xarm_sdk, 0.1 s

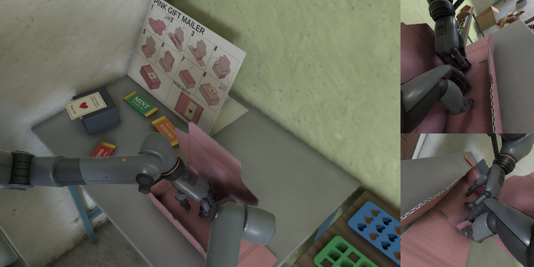R 556 -155 27, 24 -1 -97, 4 100 0, 0, tips 18 40 123, 24 53 125, 6 54 124, -13 53 121. L 531 -47 18, 0 1 -100, -50 87 1, 24, tips 16 -29 122, 26 -71 123, 6 -68 124, -15 -70 121. Base. Camera 138 -507 1024, 44 49 -75, 74 -68 0
right.set_servo_cartesian([556.0, -155.2, 27.3, -180.0, 13.8, 177.5])
right.set_gripper_position(0)
right.move_thumb(17.8, 40.1, 123.1)
right.move_index(24.0, 53.4, 125.1)
right.move_middle(5.6, 53.9, 124.3)
right.move_ring(-13.1, 53.3, 120.8)
left.set_servo_cartesian([531.3, -47.3, 18.2, 179.4, 0.4, -150.1])
left.set_gripper_position(210)
left.move_thumb(16.4, -29.5, 122.1)
left.move_index(25.8, -71.2, 123.4)
left.move_middle(5.6, -68.2, 123.7)
left.move_ring(-14.6, -70.0, 121.1)
base.move(0.0, 0.0, 0.0)

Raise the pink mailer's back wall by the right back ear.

right.set_servo_cartesian([558.8, -158.0, 13.1, -179.8, 12.8, 177.2])
right.move_thumb(20.7, 65.1, 111.1)
right.move_index(23.0, 36.1, 117.2)
right.move_middle(5.6, 46.9, 120.3)
right.move_ring(-13.1, 50.3, 119.8)
left.set_servo_cartesian([534.6, -43.4, 43.1, 178.1, 0.4, -149.9])
left.set_gripper_position(306)
left.move_thumb(16.4, -19.5, 123.1)
left.move_index(25.8, -74.2, 124.4)
left.move_middle(5.6, -75.2, 124.7)
left.move_ring(-14.6, -75.0, 121.1)
